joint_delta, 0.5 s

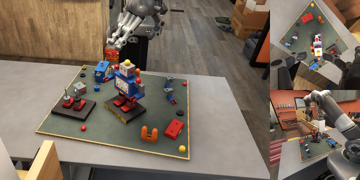R joints -20 40 -31 53 -17 112 13, 717 56 397, 0 0 -100, 59 -81 0, 47, tips 0 -36 158, 30 124 157, 0 34 160, -30 118 163. Torso joints 788. Base. Camera 1499 43 752, -80 -1 -60, -4 100 5

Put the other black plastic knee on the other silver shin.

R383518473607594357704501t500500500i500499501m500500500r500505495 B500500500
